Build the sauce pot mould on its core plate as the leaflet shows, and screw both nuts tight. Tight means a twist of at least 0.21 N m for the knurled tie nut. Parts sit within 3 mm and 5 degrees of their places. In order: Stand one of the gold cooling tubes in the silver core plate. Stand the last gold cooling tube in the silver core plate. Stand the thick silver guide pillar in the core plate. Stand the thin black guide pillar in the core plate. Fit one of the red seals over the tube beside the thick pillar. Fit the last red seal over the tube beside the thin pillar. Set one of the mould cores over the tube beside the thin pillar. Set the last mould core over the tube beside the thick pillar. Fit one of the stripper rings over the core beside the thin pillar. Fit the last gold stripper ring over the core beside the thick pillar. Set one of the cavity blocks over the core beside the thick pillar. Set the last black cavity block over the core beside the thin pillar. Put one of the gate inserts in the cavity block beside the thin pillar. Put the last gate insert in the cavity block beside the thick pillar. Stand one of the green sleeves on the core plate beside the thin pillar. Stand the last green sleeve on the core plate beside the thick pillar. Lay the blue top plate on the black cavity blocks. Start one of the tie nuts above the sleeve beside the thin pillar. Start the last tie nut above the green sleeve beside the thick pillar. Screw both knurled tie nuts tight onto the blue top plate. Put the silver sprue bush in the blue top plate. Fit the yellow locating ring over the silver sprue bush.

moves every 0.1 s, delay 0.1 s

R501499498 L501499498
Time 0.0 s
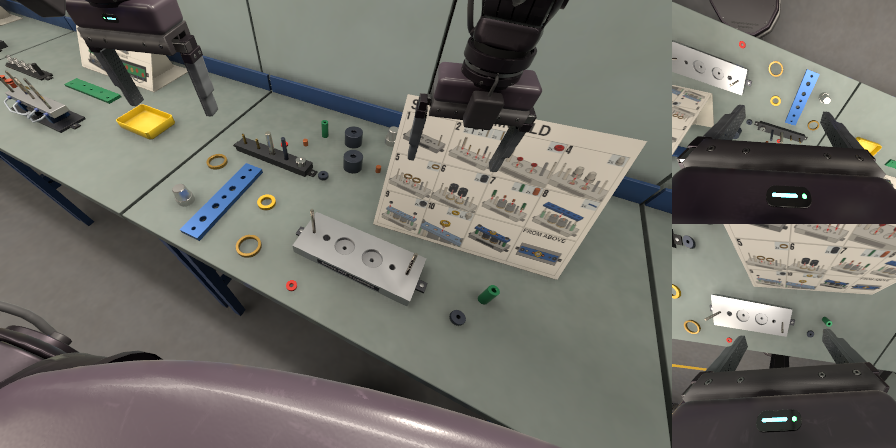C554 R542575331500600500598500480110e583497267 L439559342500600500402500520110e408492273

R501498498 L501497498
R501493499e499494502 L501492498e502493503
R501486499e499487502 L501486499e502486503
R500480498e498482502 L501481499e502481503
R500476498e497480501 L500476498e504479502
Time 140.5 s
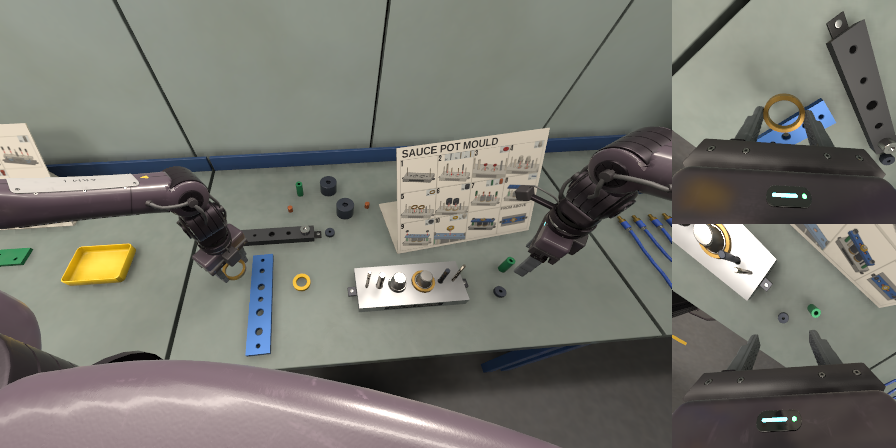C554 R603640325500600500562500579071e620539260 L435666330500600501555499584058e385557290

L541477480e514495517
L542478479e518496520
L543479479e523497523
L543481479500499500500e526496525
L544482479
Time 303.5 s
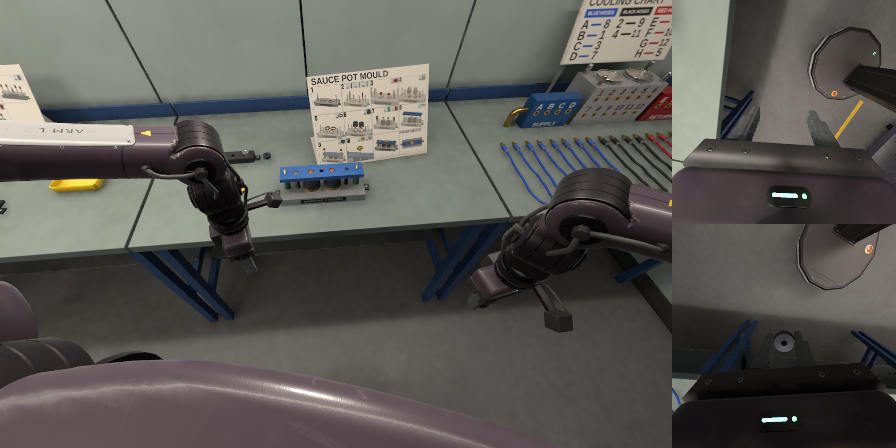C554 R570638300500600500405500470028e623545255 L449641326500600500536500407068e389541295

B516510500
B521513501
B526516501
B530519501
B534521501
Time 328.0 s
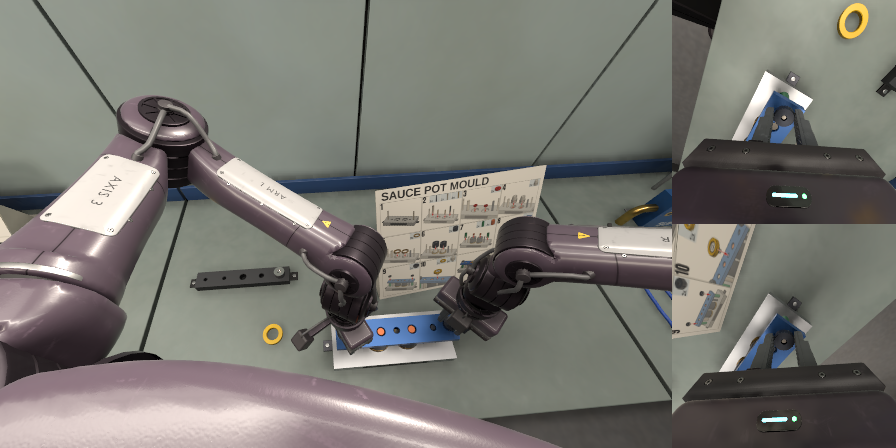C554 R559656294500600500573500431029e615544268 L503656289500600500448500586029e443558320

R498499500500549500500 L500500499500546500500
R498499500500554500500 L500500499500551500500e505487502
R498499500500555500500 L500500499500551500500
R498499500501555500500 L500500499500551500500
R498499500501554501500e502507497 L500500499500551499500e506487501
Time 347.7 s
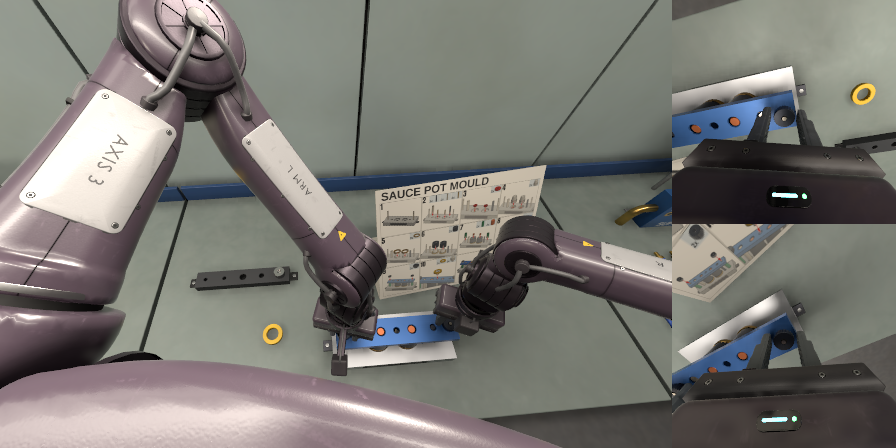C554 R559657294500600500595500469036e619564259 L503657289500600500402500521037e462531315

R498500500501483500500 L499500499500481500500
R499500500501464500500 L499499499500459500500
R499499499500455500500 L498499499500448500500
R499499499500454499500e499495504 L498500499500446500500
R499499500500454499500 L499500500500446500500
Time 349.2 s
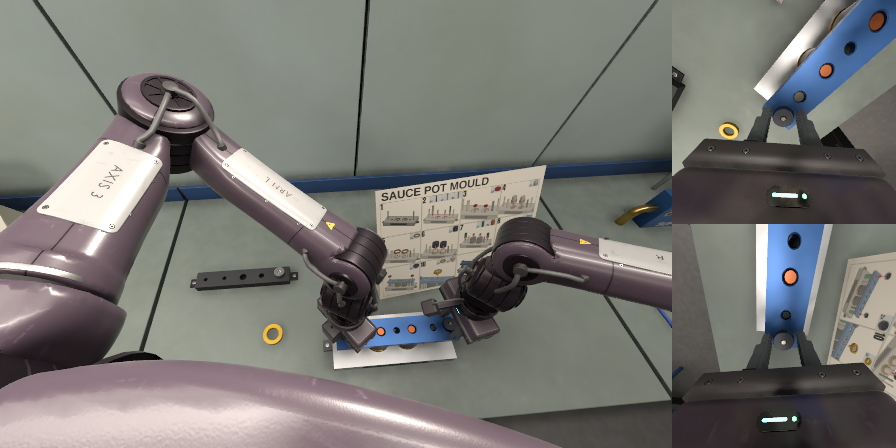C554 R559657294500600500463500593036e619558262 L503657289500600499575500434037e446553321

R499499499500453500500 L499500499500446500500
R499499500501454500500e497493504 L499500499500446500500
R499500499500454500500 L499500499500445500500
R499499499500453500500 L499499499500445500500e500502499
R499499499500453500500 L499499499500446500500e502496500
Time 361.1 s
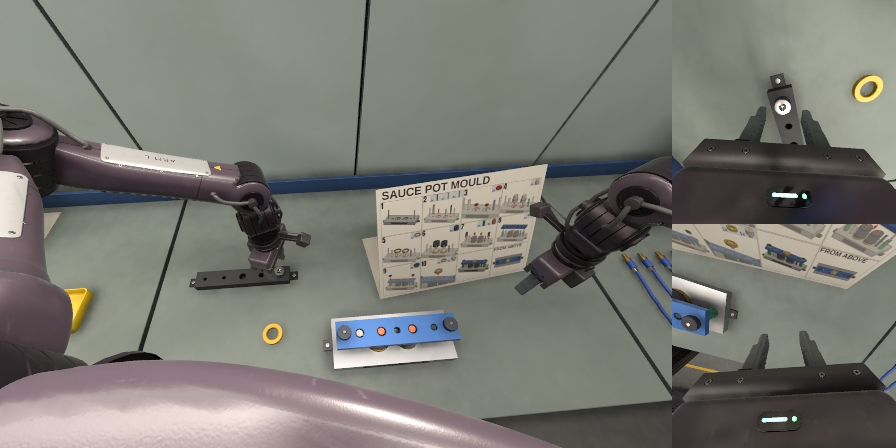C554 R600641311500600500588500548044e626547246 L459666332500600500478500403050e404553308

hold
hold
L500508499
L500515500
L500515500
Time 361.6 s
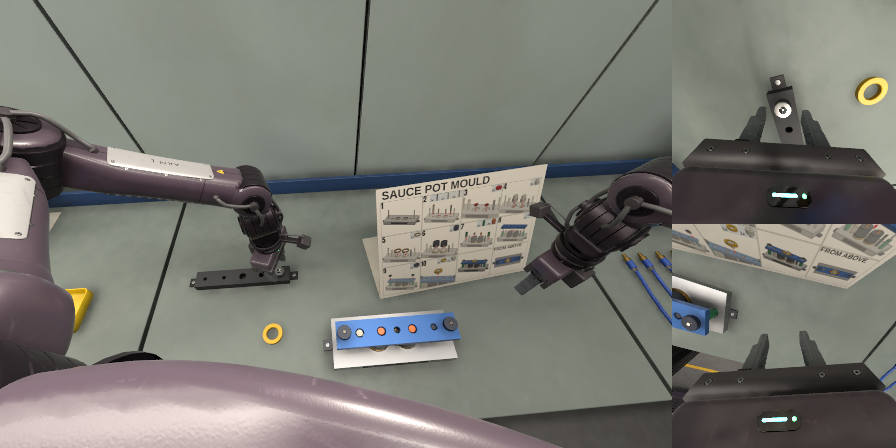C554 R600641311500600500588500548044e626547247 L459670332500600500478500402050e405555309

L500511500
L500507499
L500504499
hold
L499500499
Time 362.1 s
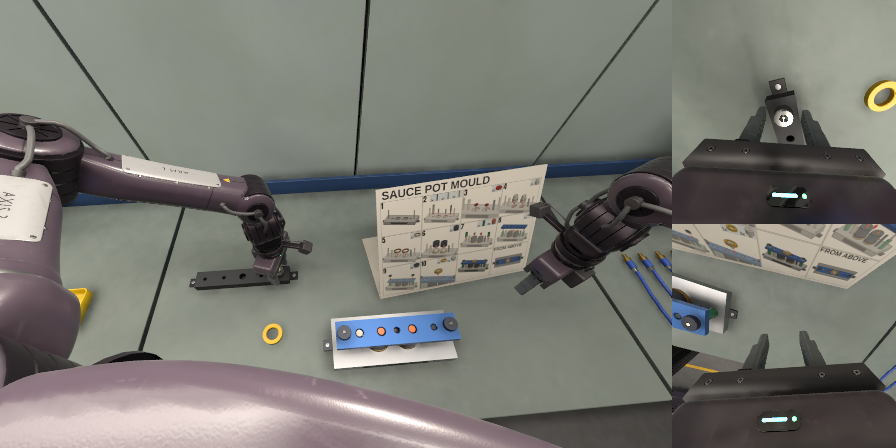C554 R600641311500600500588500548044e626547247 L460675332500600500478500402050e407558310

hold
hold
L500500499500500500466
hold
L499499499
L499499499
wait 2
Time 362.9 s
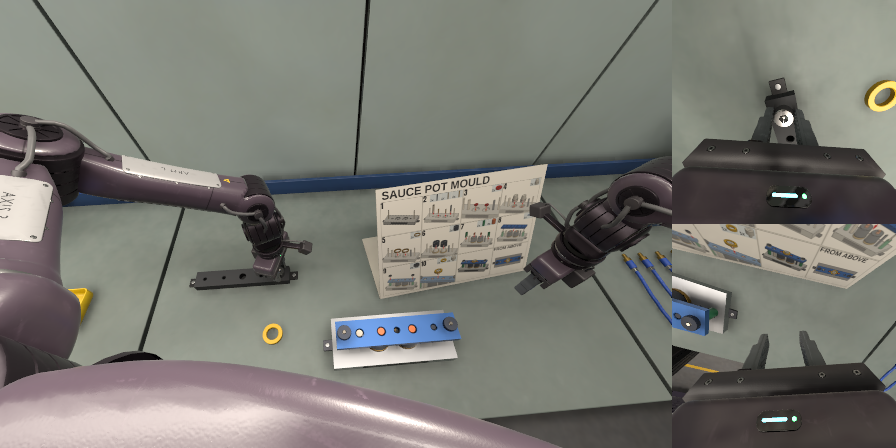C554 R600641311500600500588500548044e626547247 L460675332500600500478500402028e407558310

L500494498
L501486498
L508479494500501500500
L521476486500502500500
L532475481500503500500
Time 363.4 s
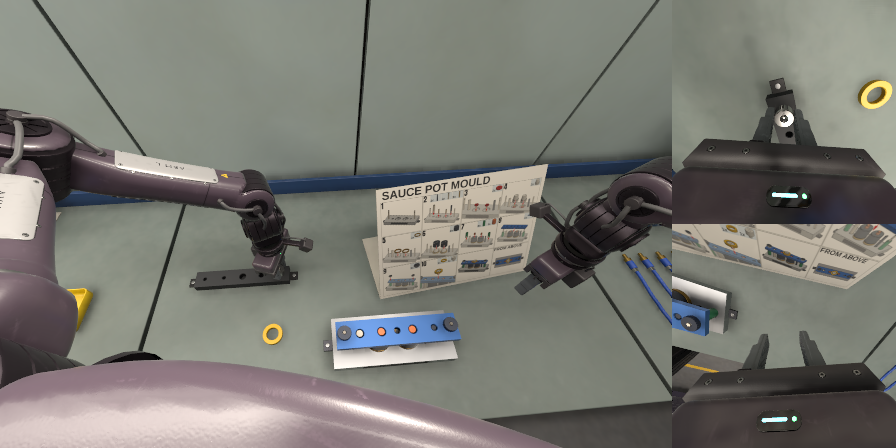C554 R600641311500600500588500548044e627547246 L462670331500600500477500403027e406555309

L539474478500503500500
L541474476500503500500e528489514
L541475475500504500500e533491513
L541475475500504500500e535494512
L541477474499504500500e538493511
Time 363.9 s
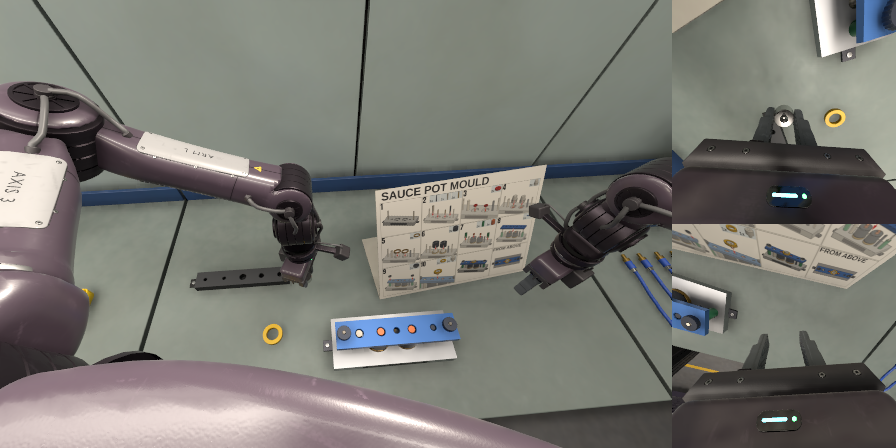C554 R600642311500600500588501548044e626547247 L483657320500600501471501404027e418551315

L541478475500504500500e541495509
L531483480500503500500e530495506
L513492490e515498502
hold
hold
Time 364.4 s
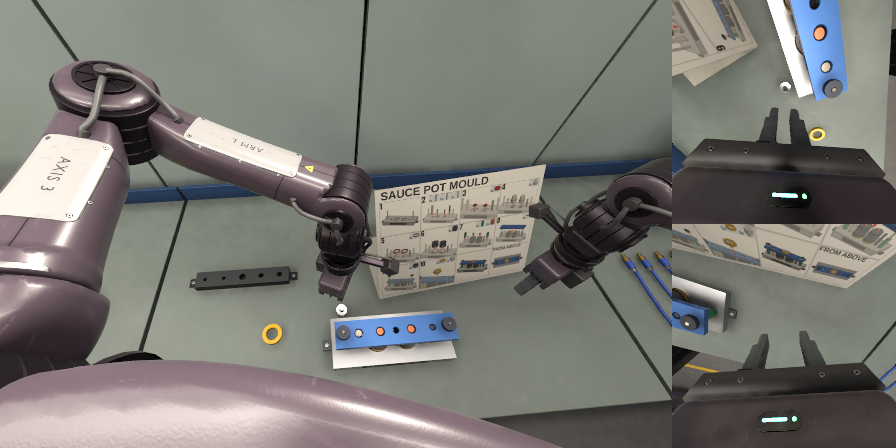C554 R600642311499600500588501548044e625547247 L500647310500600500466500406016e433548320

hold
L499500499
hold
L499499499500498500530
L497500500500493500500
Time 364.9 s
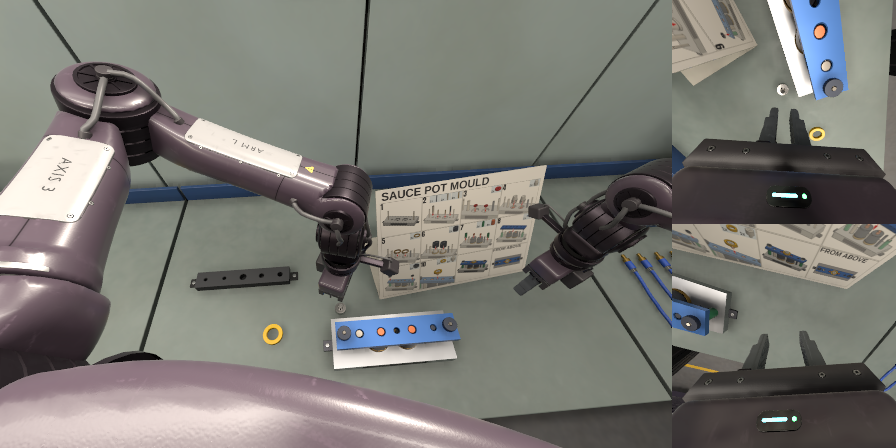C554 R600642311500600500588500548044e626547247 L500647310500600500466500406016e434549320

L496502501500488500500
L495503502500482500500
L494503503500478500500
L494505503500474500500
L495506503501472500500
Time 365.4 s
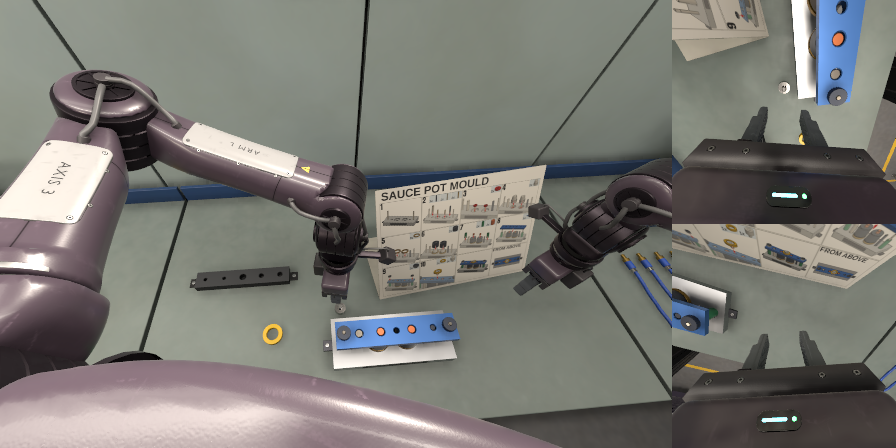C554 R600642311500600500588500548044e626547247 L499649311500600500493500400046e432551319

L496506503501472500500
L496506503500472499500
L496507503500471499500
L496507501500471500500
L497507501500472500500
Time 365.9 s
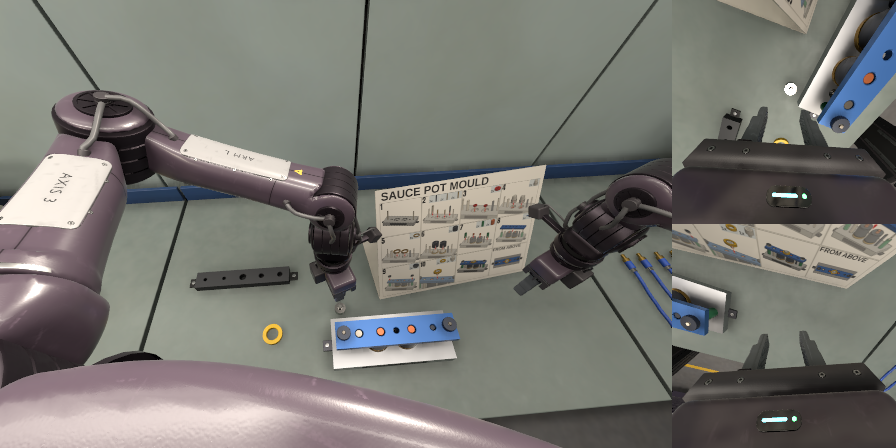C554 R600642311500600500588501548044e626547247 L497652313500600500547500411046e428556319

L498508501500472501500
L498508500498472503500e507503501
L498507499495473504500e512494503
L499507498492474504500
L499507498490474504500e508504501
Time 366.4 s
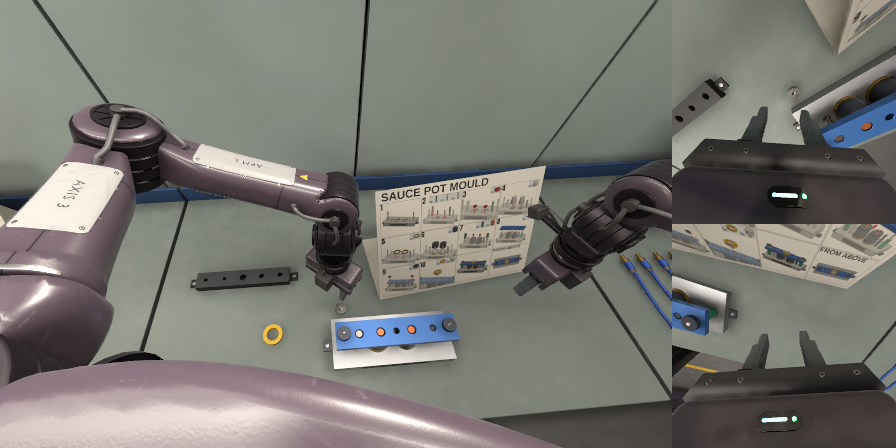C554 R600642311500600500588500548044e626548247 L496657313497600495586500449046e431559319

L499506497489474504500e507500501
L500506497490474503500e503504500
L501506496489474501500
L502506496489474500500
L502507497489474499500
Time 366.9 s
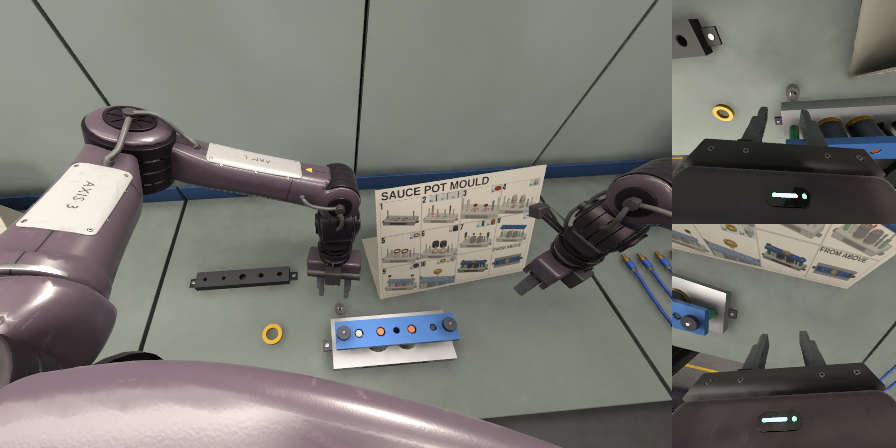C554 R600642311500600500588501548044e626547247 L497661312499596473600500497046e431562319

L503508496487477497500
L504510495482485495500
L504512495479493494500
L505514495482498494500
L504515496489500496500
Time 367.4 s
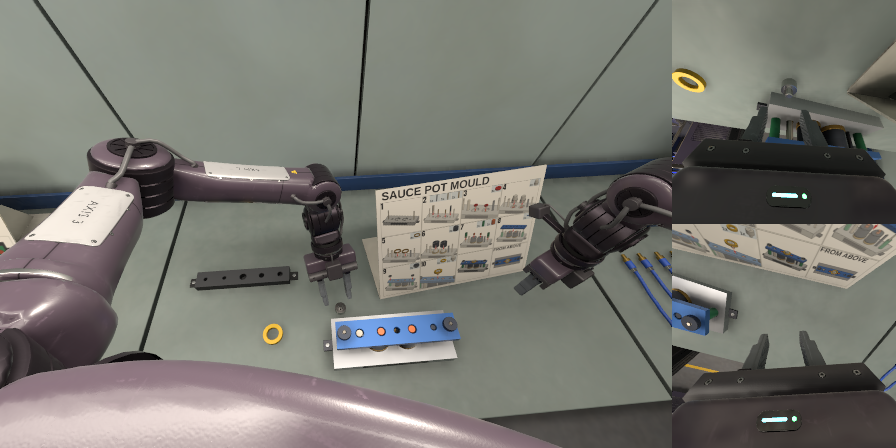C554 R600642311500600500588500548044e626547247 L500666310518583448595500532046e430571316

L502514497495501498500
L500512497
L499507498
L498504499
hold
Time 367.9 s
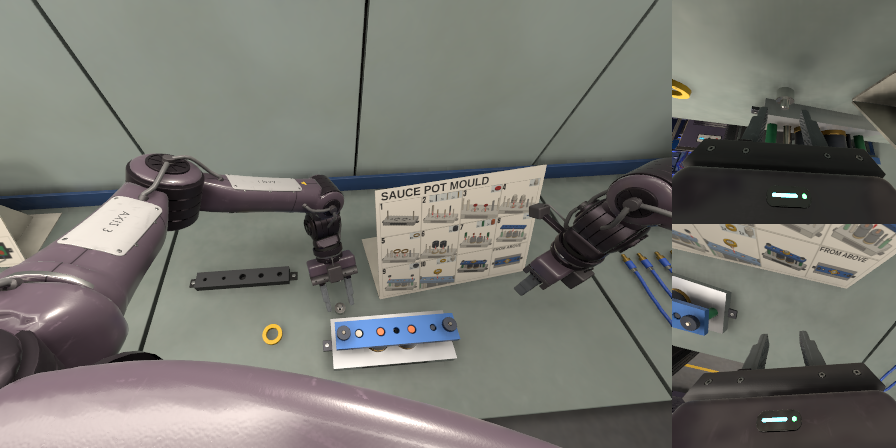C554 R600642311500600500588501548044e626547246 L501673309520576439595500531046e436577315

hold
hold
hold
L499506499
L500512499500499501500
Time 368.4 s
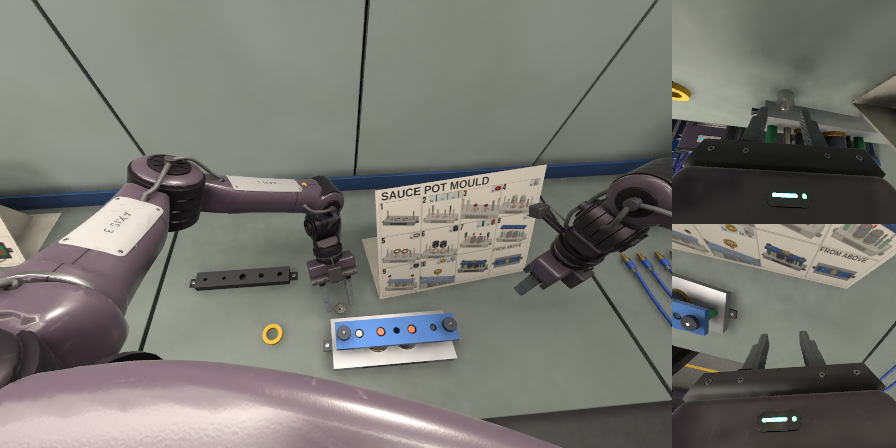C554 R600642311500600500588501548044e626547246 L501674309520576439595500531046e436577315

L500512498
L500509499
L498506499
L498503499
hold
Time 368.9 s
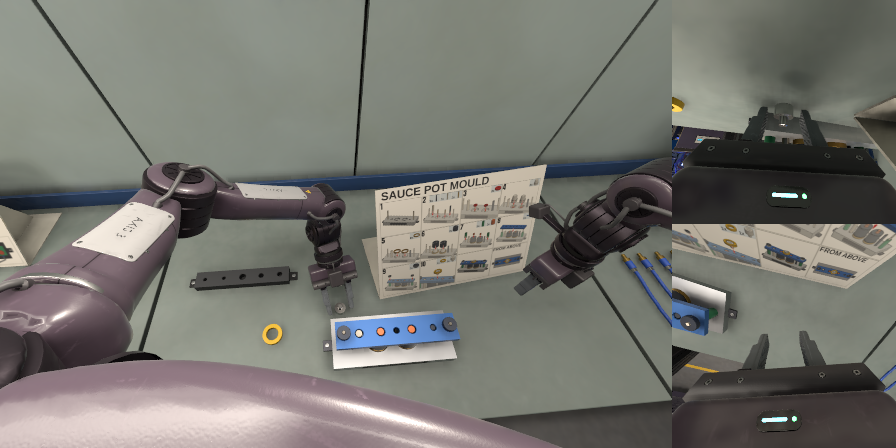C554 R600642311500600500588501548044e626547246 L501680309520576439595501532046e439580315

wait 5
L498499499
hold
hold
hold
L499499499500500499470
hold
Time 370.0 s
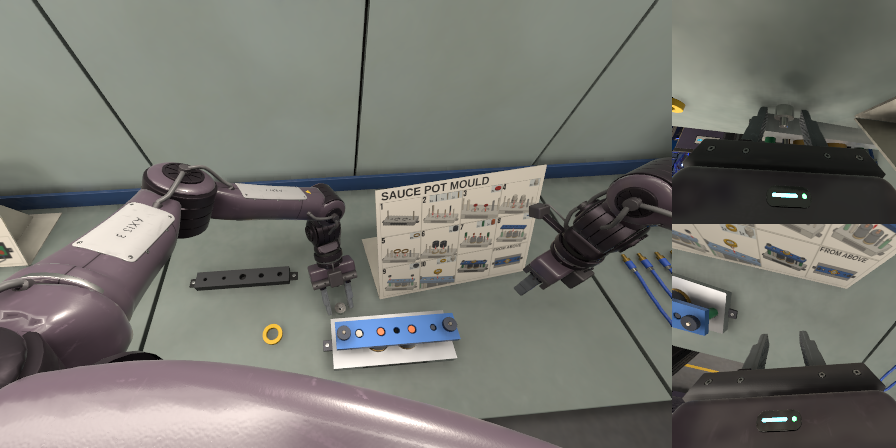C554 R600642311500600500588501548044e626547247 L501680310520577439595500532046e439580315

hold
hold
hold
hold
hold
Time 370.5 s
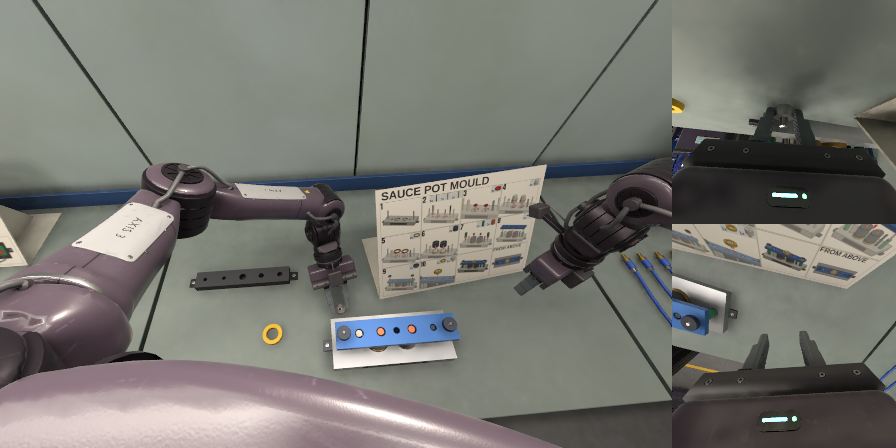C554 R600642311500600500588501548044e626547247 L501680310521576439595500532028e439580315

hold
L498497499
L497492498
L491486498501501500500
L483482497502501501500
L475483497508502502500
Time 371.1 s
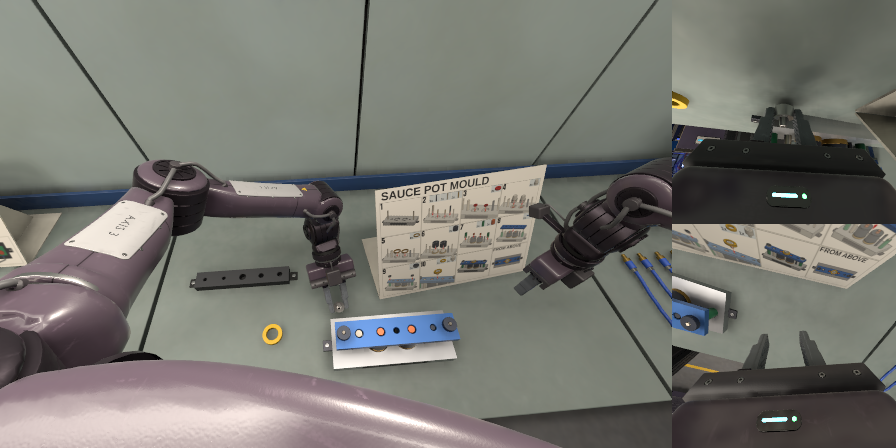C554 R600642311500600500588501548044e626547246 L499677309520577439595500531027e436578315

L468487498517505504500
L465490499523506506500e464477496
L464493500525506507500
L464496500526507506500
L464498500526507505500
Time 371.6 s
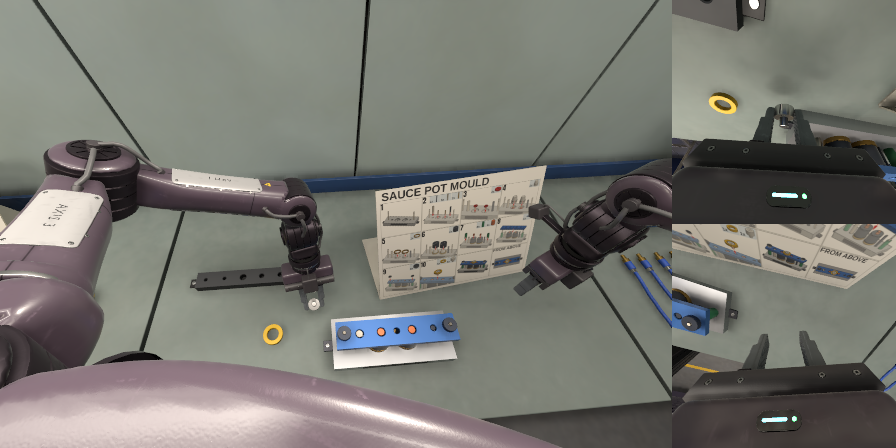C554 R600642311500600500588500548044e626547247 L483671309508594467597500523027e416568313

L464498501526507504500
L464499501526507504500
L465500501526507503500
L466501501526507501500
L471501501523505501500
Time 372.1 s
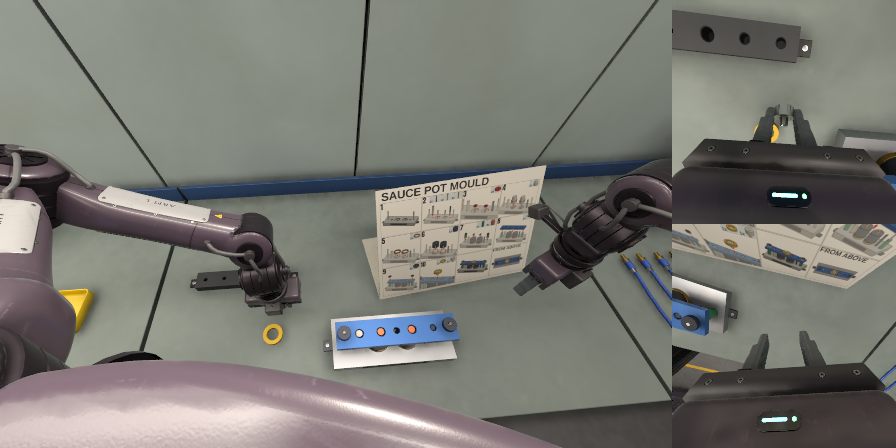C554 R600642311500600500588501548044e626547247 L463670309499599516600500510027e398564303

L479501500516503501500e473501472
L486501500511503500500
L490501500509503500500
L490501501509502500500
L490501501509502500500e496499495
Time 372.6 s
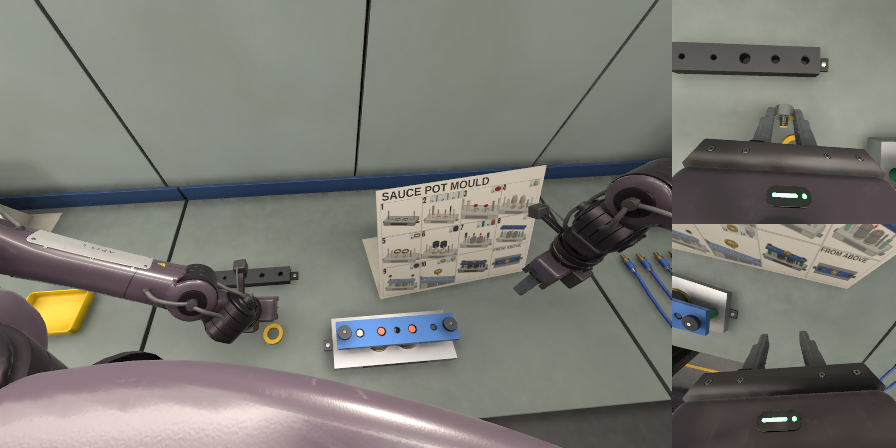C554 R600642311500600500588500548044e626547247 L453671310499590544600500502027e385563290

L490502500509503499500e496508492
L487502500510503499500e497516490
L486502500511502500500e501520494
R499499499 L487502500511502500500e505522497
L489503501511503499500e506520499
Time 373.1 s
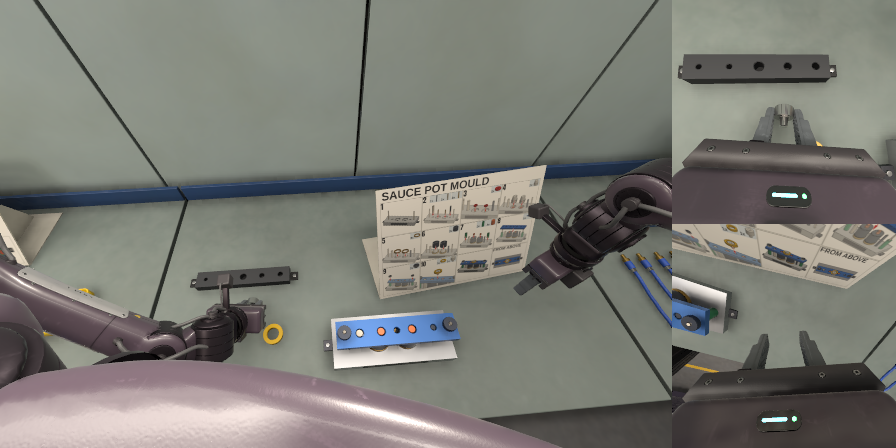C554 R600642311500600500588500548044e626547247 L446672310501581559600500498027e383568285

L489504501512503499500e507521500
L486506500513503499500e507523497
L485508499512503499500e505522492
L488509498508502500500e502515493
L492509498e501508495
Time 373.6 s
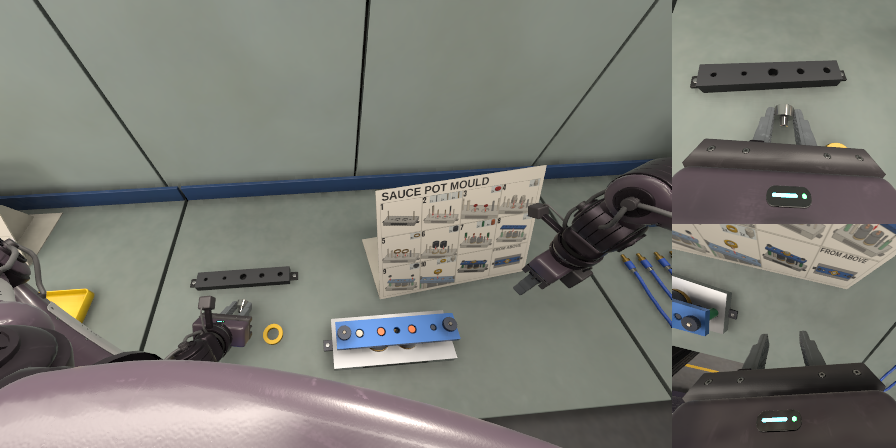C554 R600642311500600500588500548044e626547247 L439675310506566575600500493027e386579283

L496507499e499503496
L499504499e499502496
L500502499e498501496
Le497500495
hold
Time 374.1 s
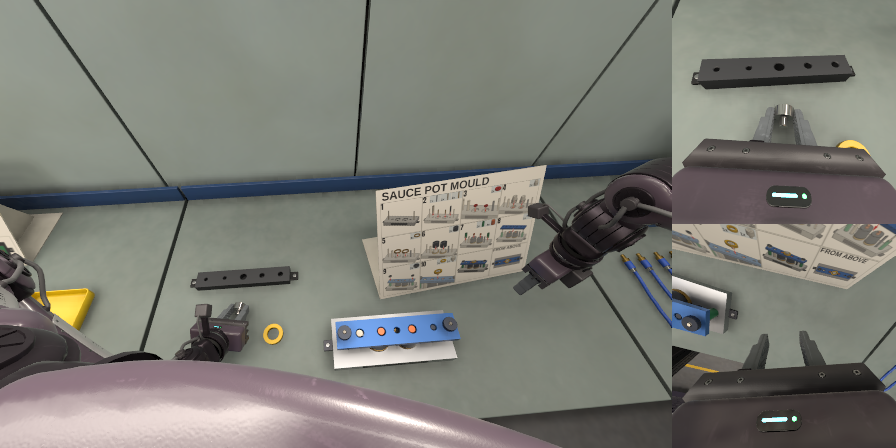C554 R600642311500600500588500548044e626547247 L437679310506564576600500492027e386582280

hold
hold
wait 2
L501500499
hold
hold
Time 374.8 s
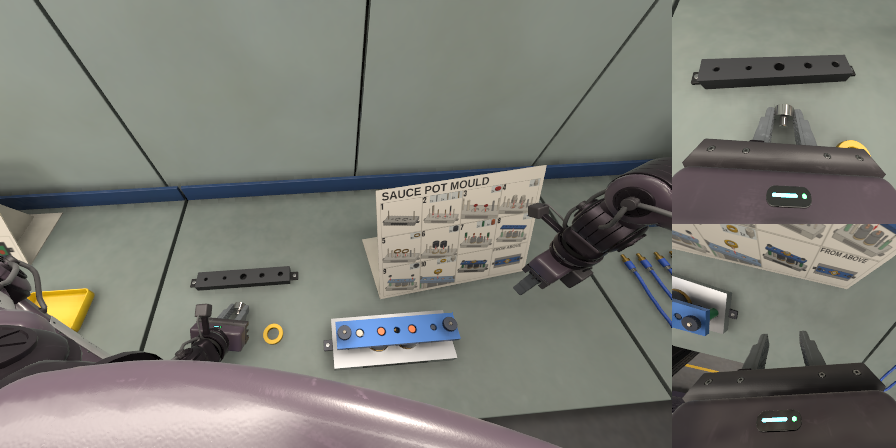C554 R600642311500600500588500548044e626547247 L437679310506564576600500492027e385582279

hold
L500500499
L500501499
L500501499e498501496
L500501499e497501494
Le498500496
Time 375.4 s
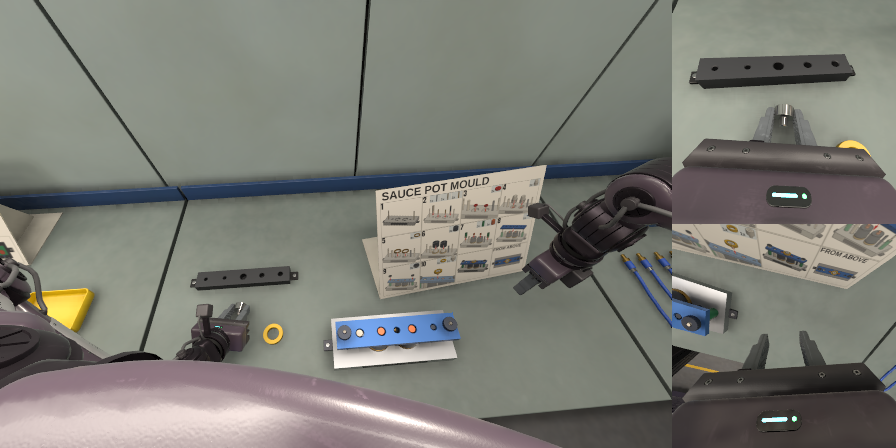C554 R600642311500600500588500548044e626547247 L437679310506564577600500492027e385583279

L500499499500500500500
hold
hold
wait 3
L499500499500500500519
hold
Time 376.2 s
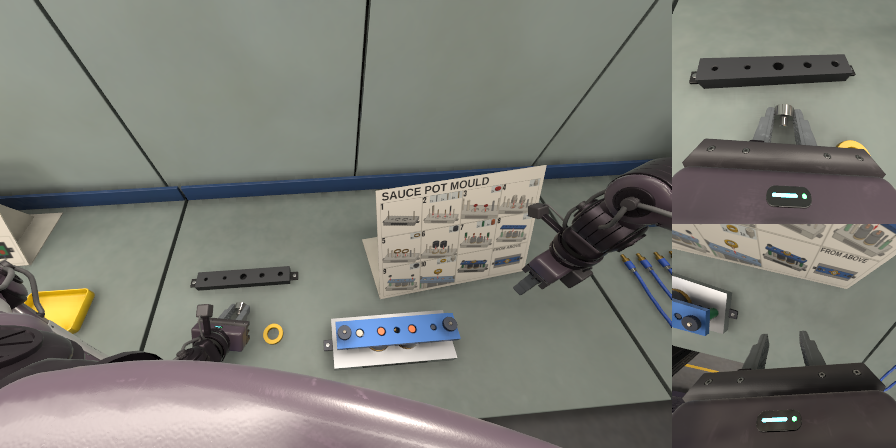C554 R600642311500600500588500548044e626547248 L437679310506564577600500492027e385583278

hold
hold
hold
hold
hold
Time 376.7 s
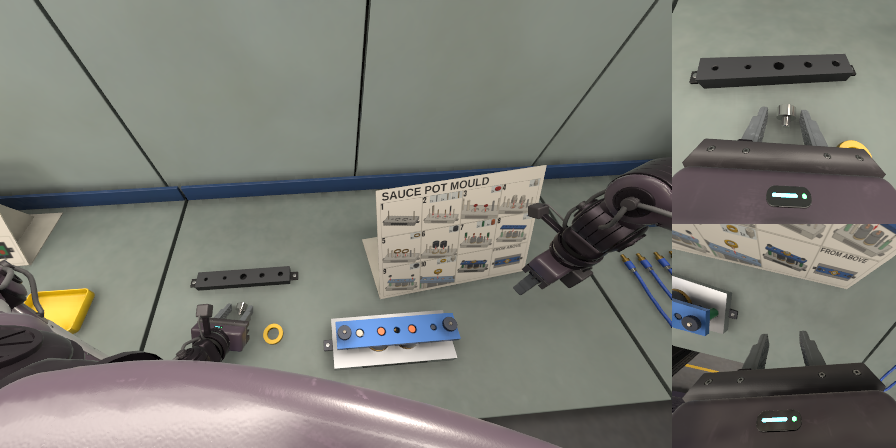C554 R600642311500600500588500548044e626547248 L437680310506564576600500492046e385583277

L500498498
L500497498499500500500
L500497499493500500500e488483493
L500496500486500501500e479468485
L500495500483500501500e480464483
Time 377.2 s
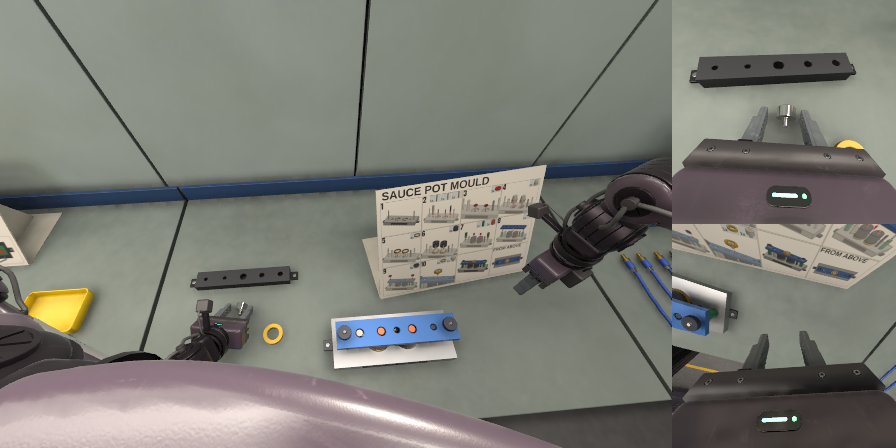C554 R600642311500600500588500548044e626547248 L437678310506570571600500492046e382579276

L501496499483500501500e486468488
L501497498483500501500
L501497499483501501500
L500497499483501502500
L499498499483500502500
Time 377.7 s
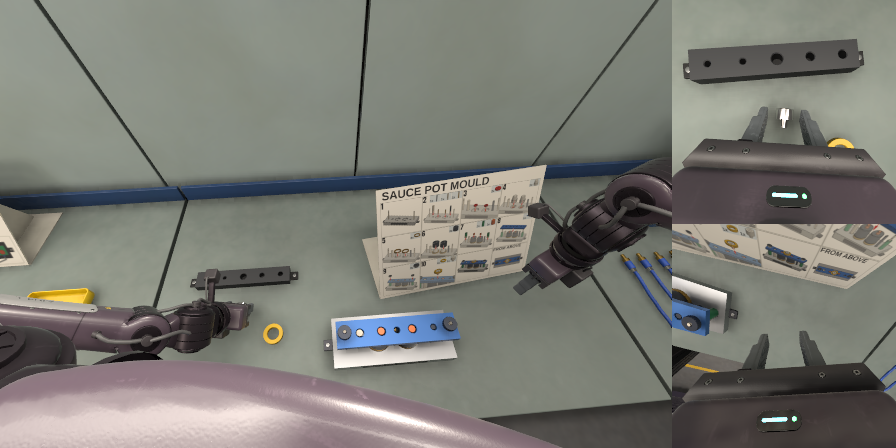C554 R600642311500600500588500548044e626547248 L437677310504589546600499492046e375563270

L499498499482500502500
L500499499479500502500
L499500500476500502500
L499500500474500503500
L500501500472499503500
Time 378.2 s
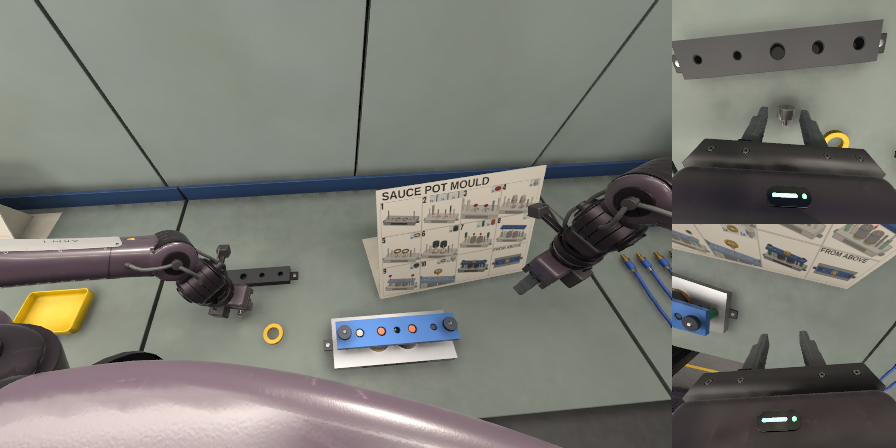C554 R600642311500600500588500548044e626547248 L437676310501600509600500492046e378564277

L501502500472499503500e531511542
L501502499472500503500
L501503499472500503500e542512541
L502504498473500502500e550510542
L501503500477500502500e550507535
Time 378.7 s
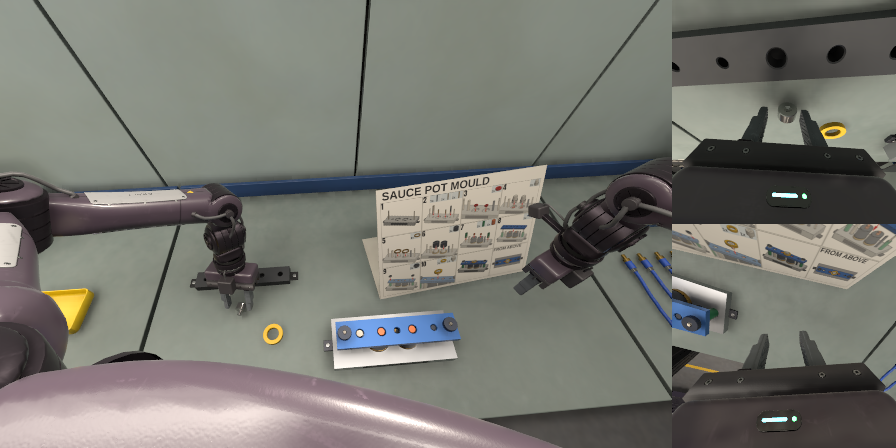C554 R600642311500600500588500548044e626547247 L437678310497590457600500493046e394570297

L501503500482500502500e547508527
L501502499489500501500
L500502499495500500500e520503509
Le512500506
L499501499500501500500
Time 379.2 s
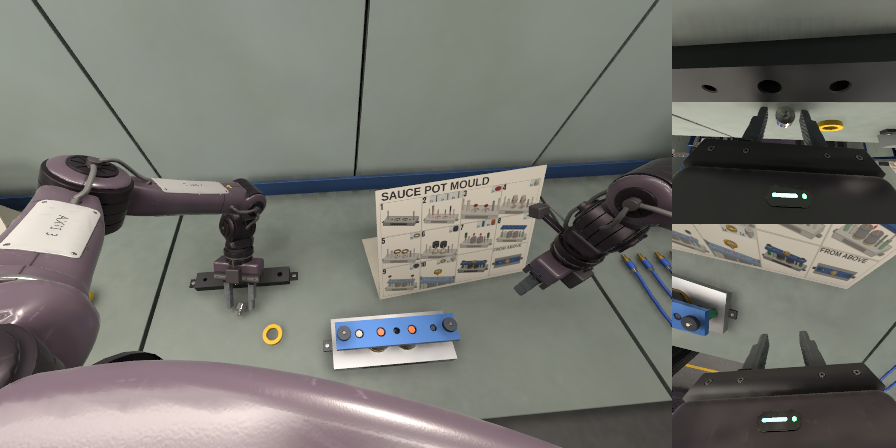C554 R600642311500600500588500548044e626547246 L437680310496577436600500493046e413573310

Le507498504
hold
hold
hold
hold
hold
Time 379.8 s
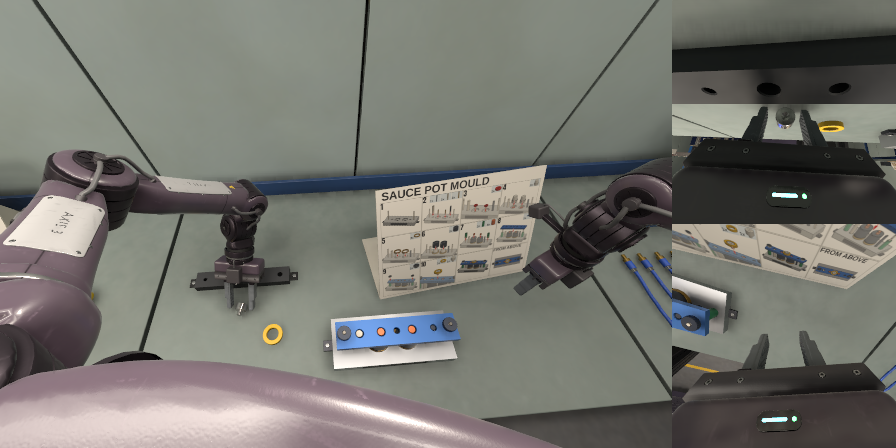C554 R600642311500600500588500548044e626547247 L437680310495577436600500492046e414572311

hold
L499499498
hold
hold
L499499499500500500470
hold
L500500499
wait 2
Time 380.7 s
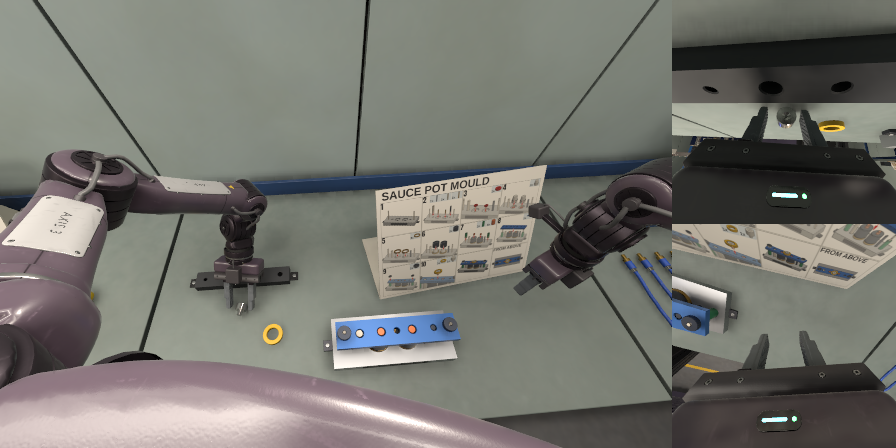C554 R600642311500600500588500548044e626547247 L437680310495577436600500492045e414572311

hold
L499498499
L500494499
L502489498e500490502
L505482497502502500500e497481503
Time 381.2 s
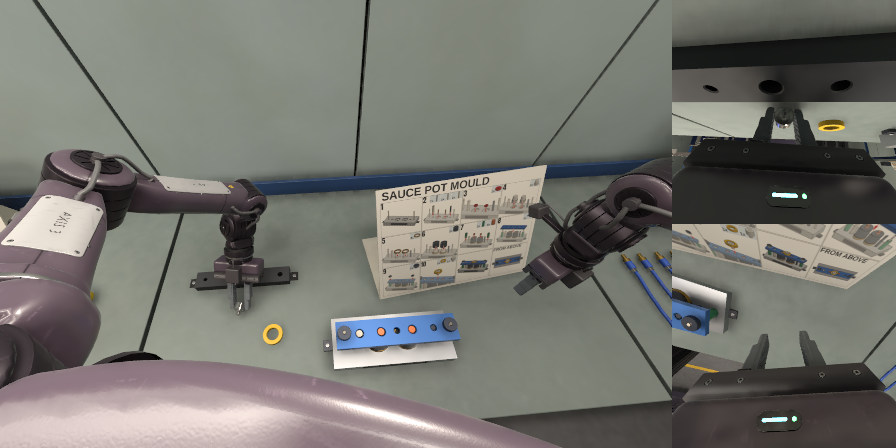C554 R600642311500600500588500548044e626547247 L437679310495577436600500492027e414571311

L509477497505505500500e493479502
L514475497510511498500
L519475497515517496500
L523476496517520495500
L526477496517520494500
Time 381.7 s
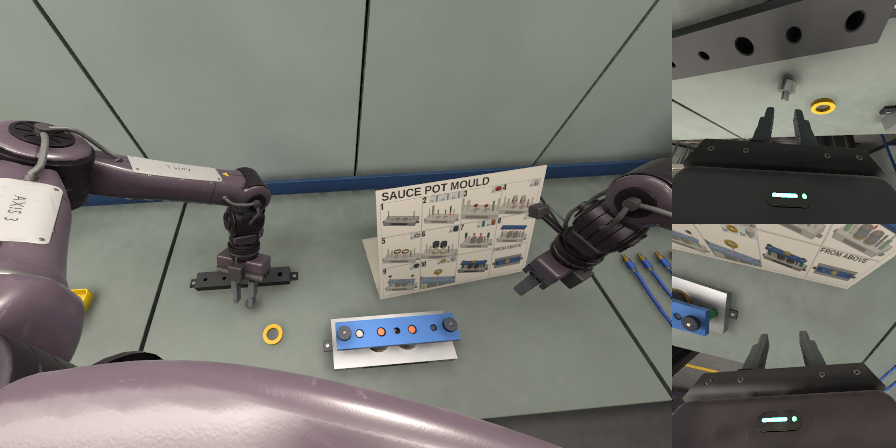C554 R600642311500600500588500548044e626547247 L444667309488586450597500476026e407559310

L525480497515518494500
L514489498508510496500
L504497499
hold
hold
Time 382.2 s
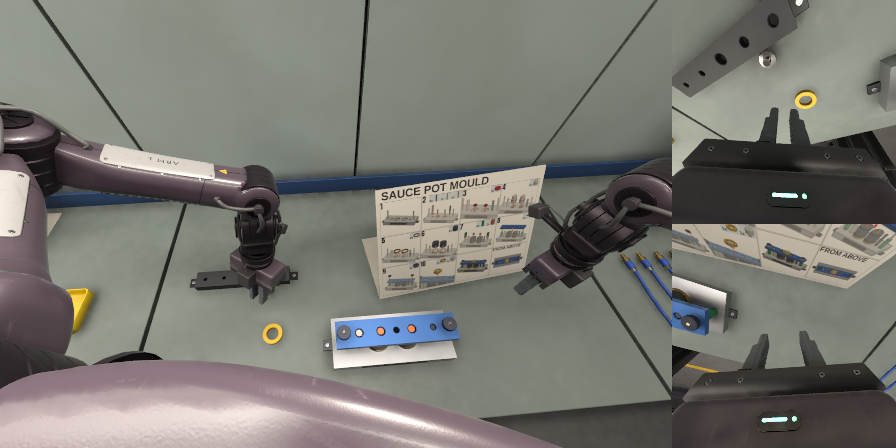C554 R600642311500600500588501548044e626547247 L453659309485595473588500452016e404553309

hold
L499501503499496500530
L498504508499491501500
L497507512498485501500
L496510516496481501500
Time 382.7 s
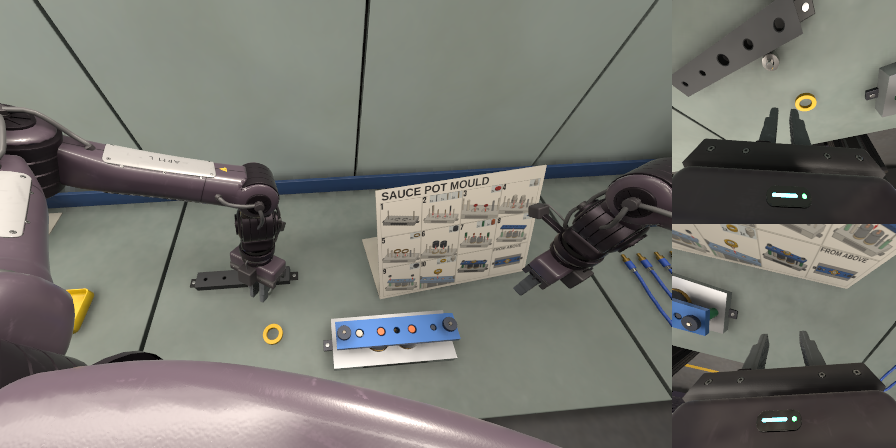C554 R600642311500600500588500548044e626547247 L453660310486595471590500457016e405554309

L496514518495478501500
L497518517496477501500
L498518512496479501500
L499516507497483500500
L500513503499489500500
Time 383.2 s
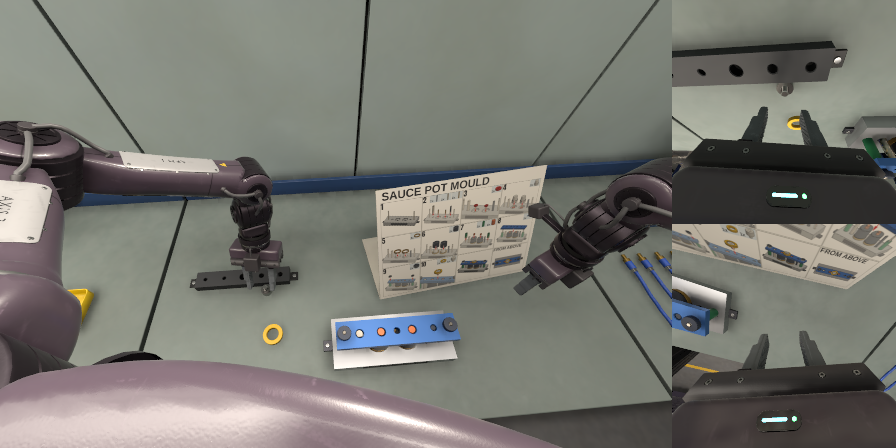C554 R600642311500600500588500548044e626547247 L452669319499591459600500498046e406560309

L500511501500494500500
L500507500
L499503500
L499501499
hold
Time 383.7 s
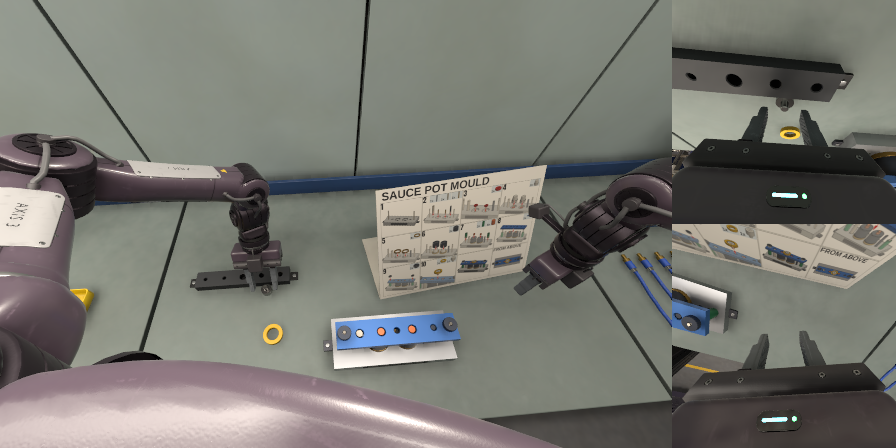C554 R600642311500600500588500548044e626547247 L452674321504591458600500509046e407564309

hold
L500506499
L500512499499500499500
L499512499
L499509499
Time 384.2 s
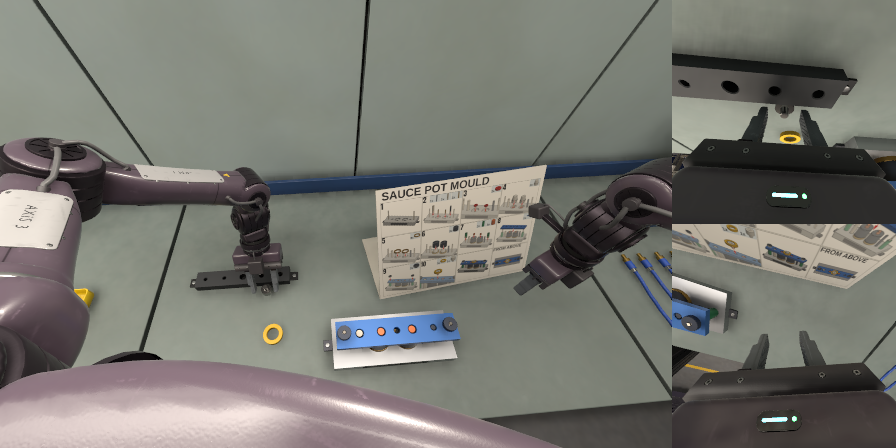C554 R600642311500600500588500548044e626547247 L452678321504590457600500509046e408566310

L500506499501500500500
hold
L499501499
hold
hold
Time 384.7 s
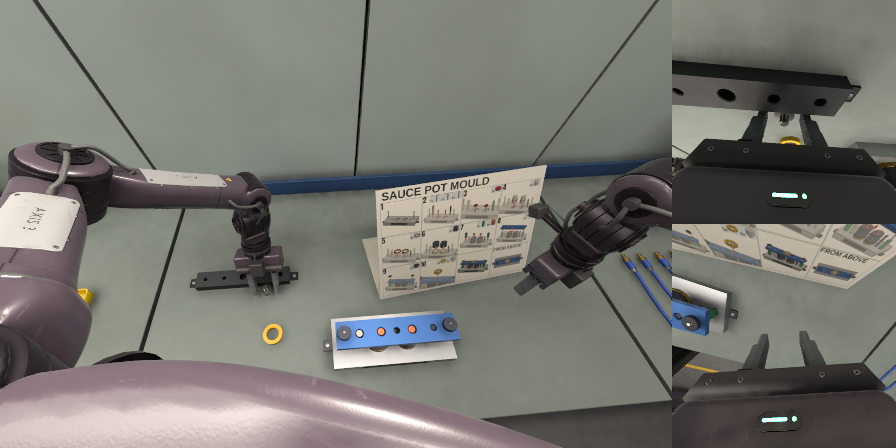C554 R600642311500600500588500548044e626547247 L451680321504591458600500509046e409567310

hold
L500499499500500500470
hold
hold
hold
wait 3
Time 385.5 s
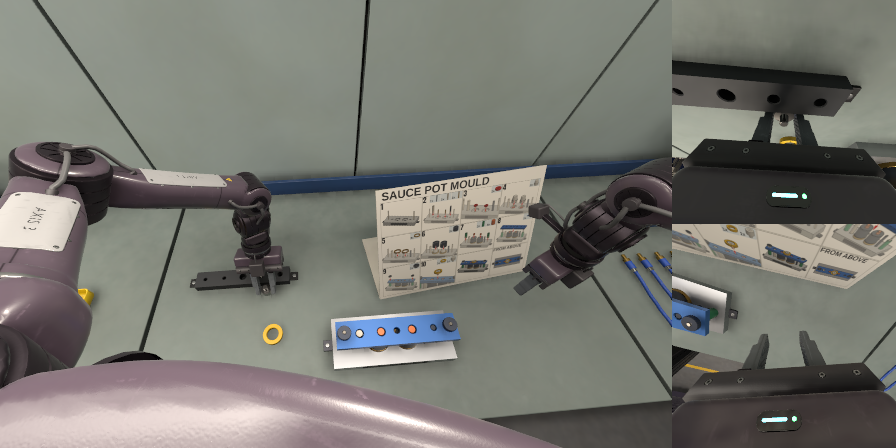C554 R600642311500600500588500548044e626547247 L452680321504591458600500509028e410567310

hold
L499498499
L499496499501500500500
L497495498505500501500
L494494495511502501500
L491494493518503501500
